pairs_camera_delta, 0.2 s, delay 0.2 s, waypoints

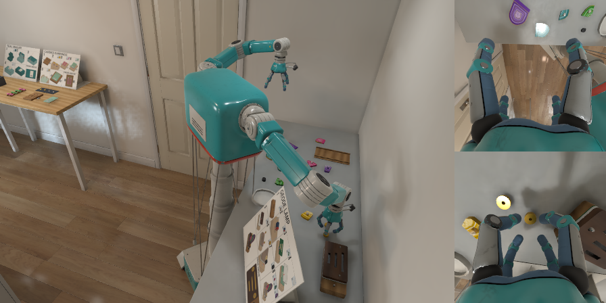R 446 337 1289, -2 81 58, -53 49 -70, 42, tips 0 -28 123, 27 0 123, 0 27 123, -27 0 123. L 278 -376 1635, -2 82 57, 45 52 -73, 126, tips 0 73 123, 73 0 123, 0 -73 123, -73 0 123. Base. Camera 1058, 2 -82 -57

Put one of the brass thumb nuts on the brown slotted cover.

R: position x=+0 y=+19 z=+12 grip=+1 thumb thumb_x=+0 thumb_y=+0 thumb_z=+0 index index_x=+0 index_y=+0 index_z=+0 middle middle_x=+0 middle_y=+0 middle_z=+0 ring ring_x=+0 ring_y=+0 ring_z=+0 | L: position x=+1 y=+1 z=+0 rotation rx=+0.2 ry=+0.0 rz=-0.2
